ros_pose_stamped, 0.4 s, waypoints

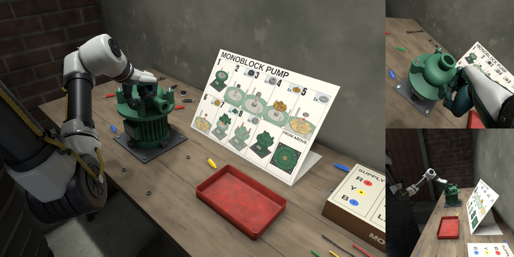R 427 -360 192, 8 -1 -100, 76 -65 7, 2, tips 18 34 106, 18 58 107, 7 43 70, -9 40 62, -21 39 56. Base. Camera -301 -445 592, 82 -7 -57, -10 -100 -1
pose: {position: {x: 0.4268, y: -0.3598, z: 0.1922}, orientation: {x: 0.906, y: 0.421, z: 0.035, w: 0.024}}
gripper: {position: 0.0020}
thumb: {thumb_x: 0.0184, thumb_y: 0.0336, thumb_z: 0.1059}
index: {index_x: 0.0184, index_y: 0.0579, index_z: 0.1070}
middle: {middle_x: 0.0067, middle_y: 0.0435, middle_z: 0.0699}
ring: {ring_x: -0.0094, ring_y: 0.0404, ring_z: 0.0619}
little: {little_x: -0.0206, little_y: 0.0391, little_z: 0.0558}
base: {forward: 0.0000, left: 0.0000, turn_left: 0.000}

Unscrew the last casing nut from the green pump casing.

pose: {position: {x: 0.4278, y: -0.3592, z: 0.1923}, orientation: {x: 0.650, y: 0.758, z: 0.026, w: 0.036}}
gripper: {position: 0.0000}
thumb: {thumb_x: 0.0180, thumb_y: 0.0425, thumb_z: 0.1016}
index: {index_x: 0.0197, index_y: 0.0499, index_z: 0.1035}
middle: {middle_x: 0.0067, middle_y: 0.0435, middle_z: 0.0657}
ring: {ring_x: -0.0104, ring_y: 0.0404, ring_z: 0.0579}
little: {little_x: -0.0206, little_y: 0.0397, little_z: 0.0526}
base: {forward: 0.0002, left: 0.0000, turn_left: 0.000}
